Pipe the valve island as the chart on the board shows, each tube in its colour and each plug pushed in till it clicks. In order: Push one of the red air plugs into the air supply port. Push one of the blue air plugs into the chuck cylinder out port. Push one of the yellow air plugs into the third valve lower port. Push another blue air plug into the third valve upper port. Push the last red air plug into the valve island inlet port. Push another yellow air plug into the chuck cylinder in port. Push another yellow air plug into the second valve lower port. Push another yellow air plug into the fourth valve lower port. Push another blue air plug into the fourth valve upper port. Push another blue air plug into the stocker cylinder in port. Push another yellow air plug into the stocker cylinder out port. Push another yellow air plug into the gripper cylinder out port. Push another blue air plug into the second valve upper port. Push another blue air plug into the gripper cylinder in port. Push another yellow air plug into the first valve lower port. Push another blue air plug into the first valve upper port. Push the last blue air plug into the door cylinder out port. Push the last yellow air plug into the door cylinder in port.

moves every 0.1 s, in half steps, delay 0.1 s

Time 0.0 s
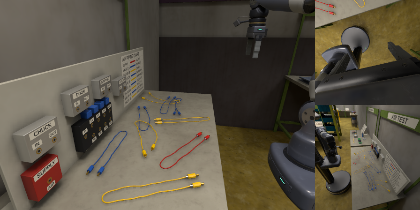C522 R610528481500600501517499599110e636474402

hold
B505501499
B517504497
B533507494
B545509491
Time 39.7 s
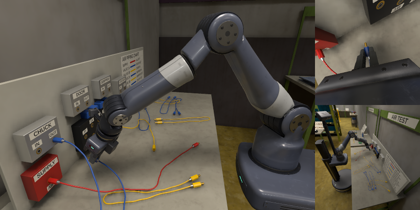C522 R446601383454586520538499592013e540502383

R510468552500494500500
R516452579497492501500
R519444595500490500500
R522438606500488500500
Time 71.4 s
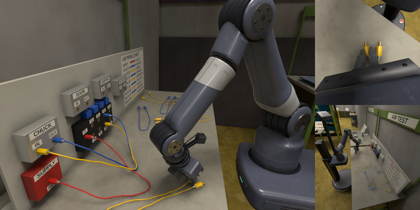C522 R529613374537586534568500426013e552494373

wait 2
R502476501
R502452501
R502446501
R501454503
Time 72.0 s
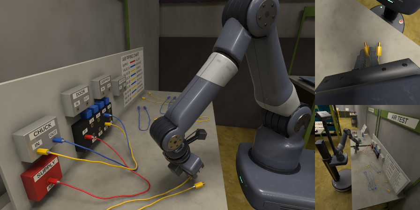C522 R529607374537587534568500426013e557490375

R501472503
hold
R502498501
hold
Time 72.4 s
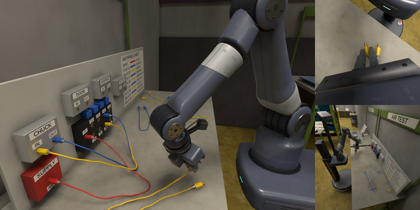C522 R529602374537586534568500426013e559489375

R499496504497498501500
R486486510488488511500
R470472520479474520500
R446460535469456523500
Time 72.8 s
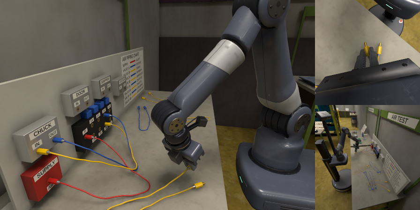C522 R525599376528591530575499433013e564485379

R425452547465440522500
R412452555471428518500
R407458558477422511500
R405464559486420504500
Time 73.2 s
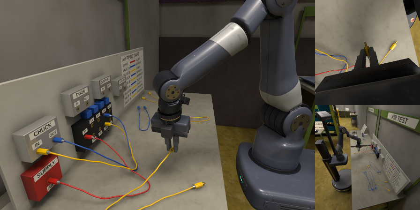C522 R508589387505599516598499479013e571481388

R406468562493420502500
R405472559497420501500
R405472559499420502500
R404474561501418503500
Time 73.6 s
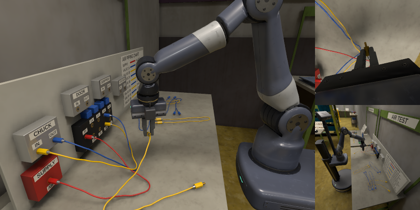C522 R484582401494599513590499544013e563484393

R403476563503416503500
R404480561506418506500
R404488561510420514500
R412506555516426528500
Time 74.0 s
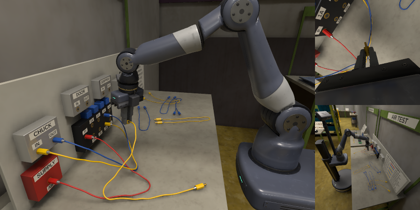C522 R463579414480597511549500587013e553490399

R425524549518436540500
R444548534516454541500
R459568522510472533500
R475568511504486518500
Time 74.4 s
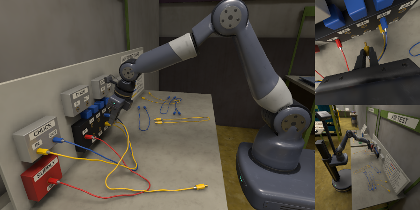C522 R452588421455589511522499597013e550493403

R488554504501496509500
R496530501
hold
hold
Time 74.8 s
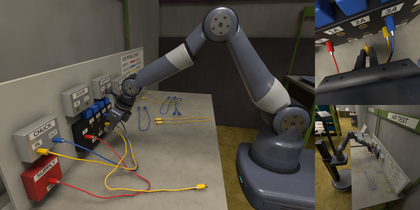C522 R450596421451587511520499598013e546496404

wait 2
R497500508
R491500516
R486502516
R485500514
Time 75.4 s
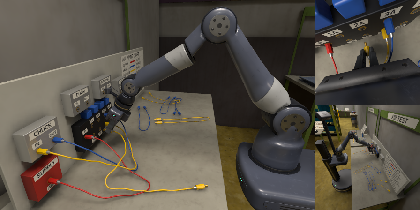C522 R448596424452587511520499598013e544498405

R487498508
R488498504
R489498503
R488498504
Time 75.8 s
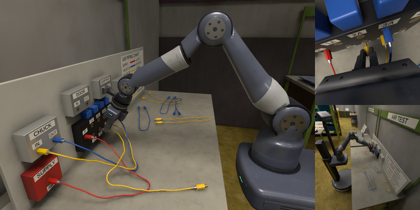C522 R445596425452587511521499598013e542500406

R493498502
hold
hold
R493500502
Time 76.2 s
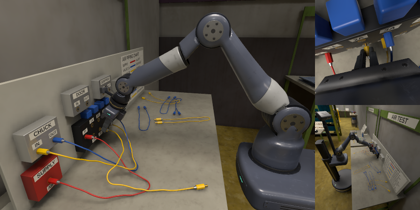C522 R444596425452587511521499598013e542500406

R486500504
R482500504
R482500504
hold
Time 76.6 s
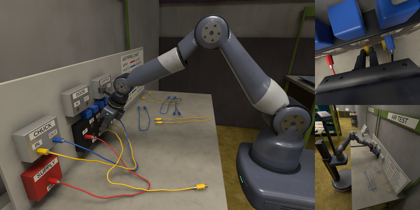C522 R441596426452587511521499598013e540502406

hold
R499500502
R506500500
R509500499
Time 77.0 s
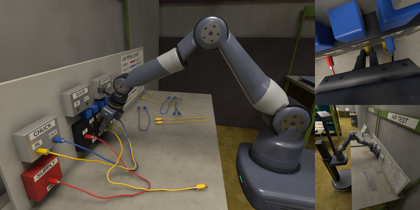C522 R441596426451587511520499598013e541502406

hold
hold
R504500499501498498514
R502500501
hold
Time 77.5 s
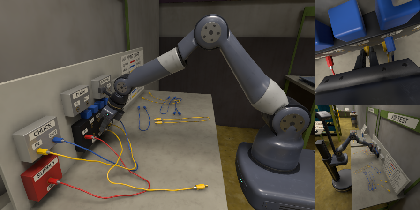C522 R441596426451587511520499598018e541502406

R504494501498500499508
R517476499
R536456499500500500500
R570456506500498500500
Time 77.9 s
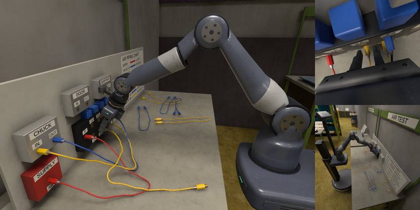C522 R445592425451587510520500598030e545498406

R599466518500494500500
R610480545500488500500
R605490571500484500500
R594498590500482500500
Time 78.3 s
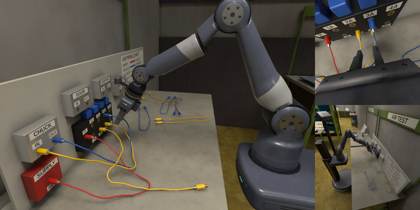C522 R464587432451587507513499599030e560487409

R588498597500480500500
R585500600501480498500
R582500601500480500500
R582502601500478500500
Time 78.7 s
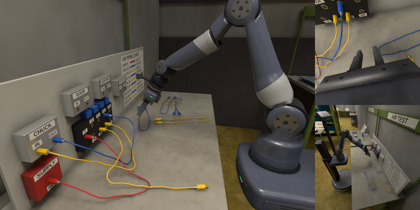C522 R483587453450587500499500600030e569485419

R582510597500478500500
R570538582502482501500
R555566562503488499500
R533570534501494498500
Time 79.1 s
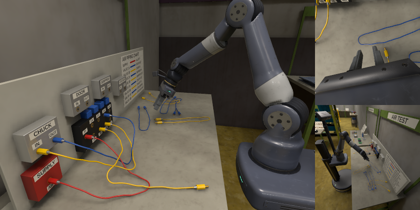C522 R500595474450587492484499599030e571489431

R515556511
R506532500
R503510499
hold
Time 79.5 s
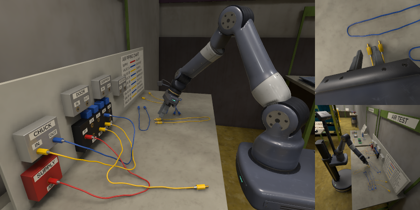C522 R502603475451587492483500599030e569492435

hold
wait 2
R498498499500498500500
hold
R501500498
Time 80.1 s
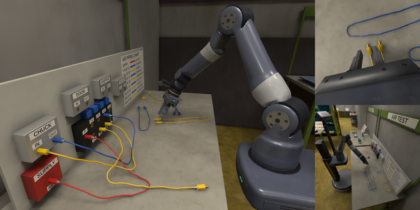C522 R501602475451587492482499598030e569492435

hold
hold
R500522500
R502546501500502500500
R502550501
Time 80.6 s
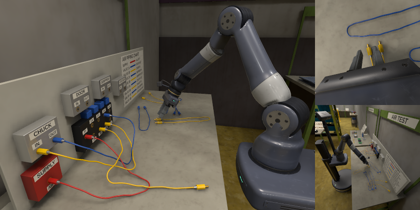C522 R501606475451587492482500598030e567495438

R502538501
R500522500
hold
hold
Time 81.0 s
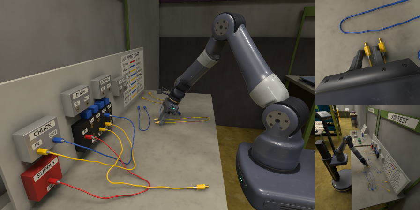C522 R501613475451587492483500599030e565497440

R501498498500500500470
hold
hold
hold
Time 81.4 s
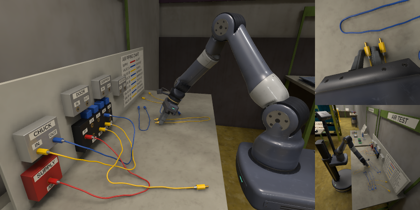C522 R501613475451587492483500599014e565497440

hold
hold
R502496501
R502476501
R500454500
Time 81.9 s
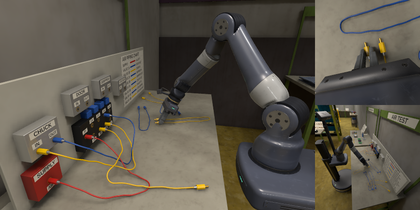C522 R501611475451587492483500599013e566496439

R501446498
R501452498
R500472500
R500490500
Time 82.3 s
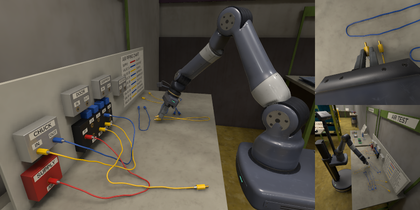C522 R501602475451587492483500599013e569492435

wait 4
R503500499
hold
hold
hold
R480490485502506501500
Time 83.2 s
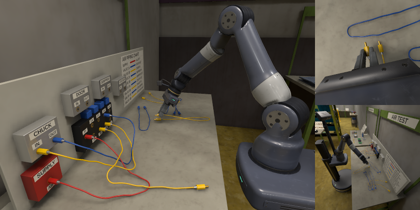C522 R501602475451587492483500599013e569492435

R456480468502512501500
R430470450500516500500
R414462440500520500500
R406458433500522500500
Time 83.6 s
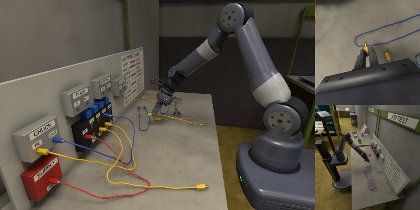C522 R485595464451587499497499600013e565490427

R406458433499524502500
R404460433499524502500
R406466433499524502500
R415492445499520502500
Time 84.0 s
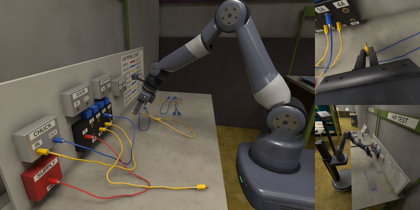C522 R464588450450587508514499599013e559490417

R426518457499516502500
R451538477500510500500
R473544491
R492528499
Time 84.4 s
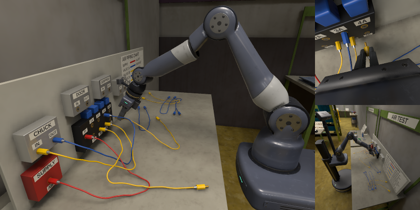C522 R455595445451587511520499598013e549497415

hold
hold
hold
hold
hold
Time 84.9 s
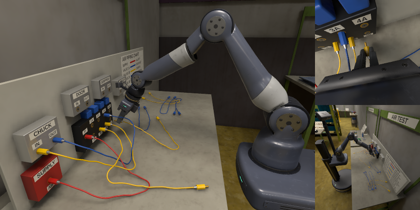C522 R455596445451587511520499598013e548497415

R504498501
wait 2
R502498501
hold
R498498506
R491500514
R486500518
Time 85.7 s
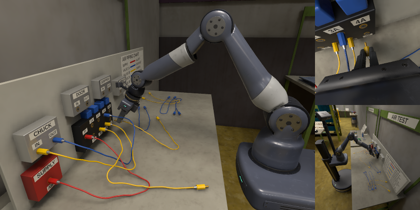C522 R453596447451587511520499598013e547498416

R484500518
R485500512
R487498506
R486498504
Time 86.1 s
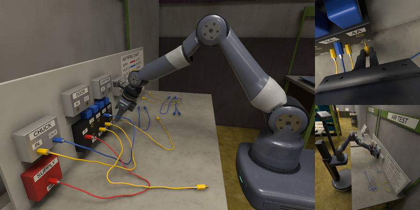C522 R450596450451587511520499598013e545500418

R487500502
R489498501
hold
hold
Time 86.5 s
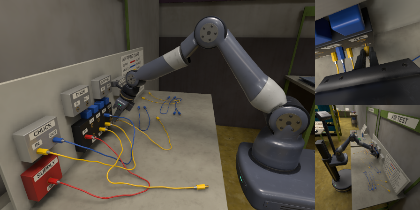C522 R448596450451587511520499598013e544502418

hold
hold
R493500502
R486500504
R484500505
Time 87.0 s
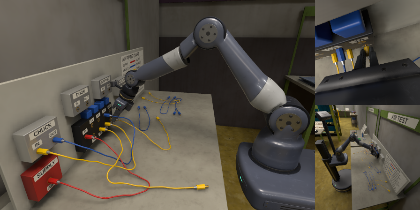C522 R447596450452587510520499598013e543503418

R482500504
hold
hold
R497500501
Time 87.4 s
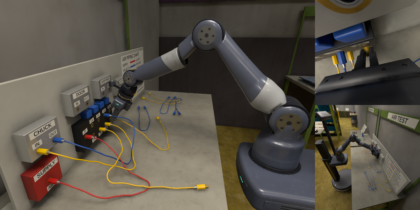C522 R446596450452587511520499598013e542504418

R506500500
R508500501
hold
hold
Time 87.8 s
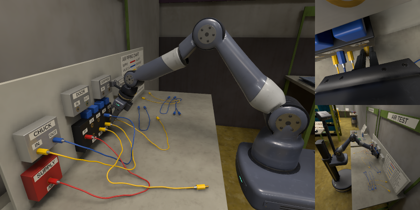C522 R446596450451586511520499598013e543503418

R504498501498502499514
R502498501
R500498500500500500500
R503496499500500500504
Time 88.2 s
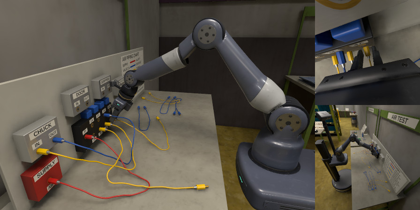C522 R446596450451586511520500598030e543503418

R515478501
R531460502500504500500
R562462510500510500500
R589474525500518500500
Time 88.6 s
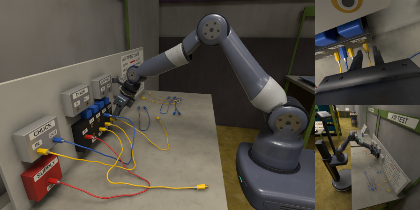C522 R453590451451586512524500597030e549497417

R592488554500530500500
R580502577501542498500
R564512599501550498500
R548512611500552500500
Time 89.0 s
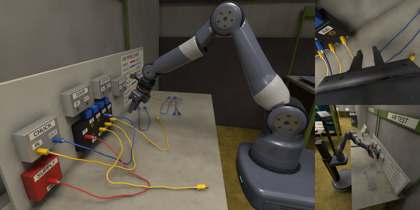C522 R470590466457586526550500587030e557492419

R537514618500554500500
R531516618501556498500
R526514618501556498500
R522514619501554498500
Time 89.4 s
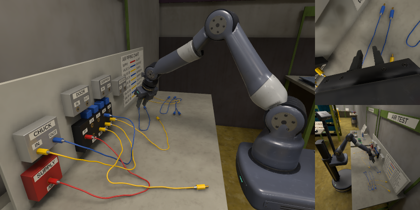C522 R477593492471587540580500560030e554498429

R517514621502554501500
R509516619502552501500
R488518608501546498500
R469520595501540498500
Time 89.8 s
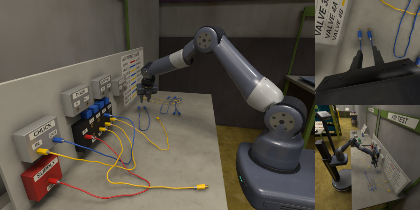C522 R478597517488587548597499525030e546514441

R467528563502524501500
R474532529502510501500
R485522508502504501500
hold
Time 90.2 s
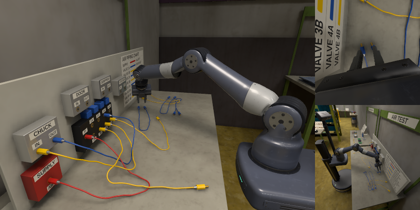C522 R472603526494587549599499513030e539529446

hold
hold
hold
R500498500
R499498497
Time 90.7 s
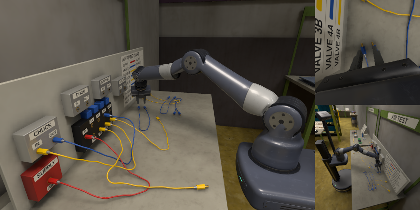C522 R472603526494587550599499513030e539529446

hold
hold
hold
R491510503500498500500
R481522506
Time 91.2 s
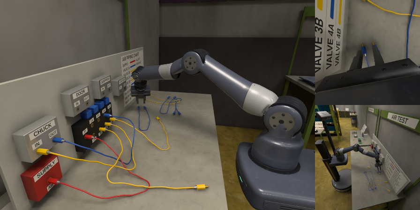C522 R471603526494587550599499514030e539531447

R481532506
R488530504
R496528501
R498522499
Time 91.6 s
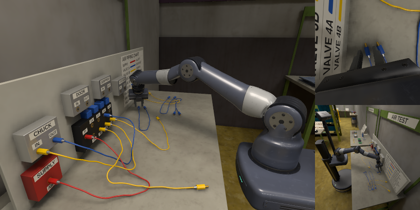C522 R468610527494587549599499514030e536539448

R501512498
R503504499500498500500
hold
R503498499500500500470
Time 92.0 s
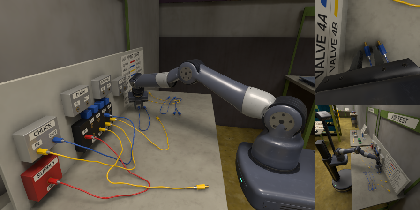C522 R468612527494587549599499515030e536540448

hold
hold
hold
hold
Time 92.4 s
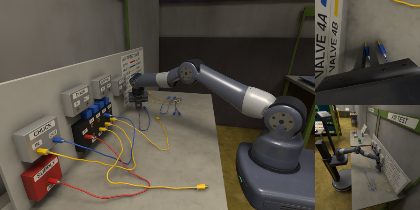C522 R468612527494587549599499514013e536540448

hold
R502494501
R506472500
R511450497
R521444494
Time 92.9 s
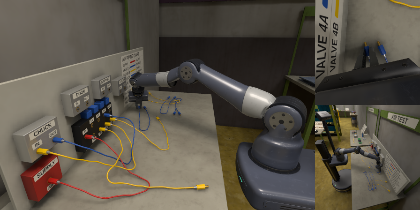C522 R468609527494587550599499515013e537536447

R525454494
R518472496
hold
R503498499
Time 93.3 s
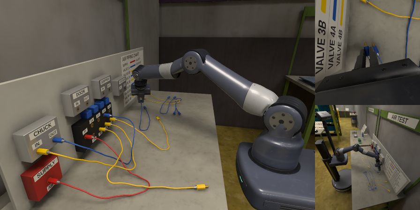C522 R472601526494587549599499514013e540529446

hold
hold
hold
R513492481500494500500
R525484458500484500500
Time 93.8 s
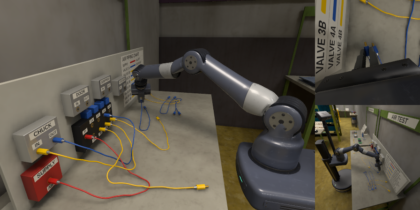C522 R472601526494587549599499515013e540526446

R530472430501474503500
R528466408499466502500
R517460398498460499500
R505460396498458499500
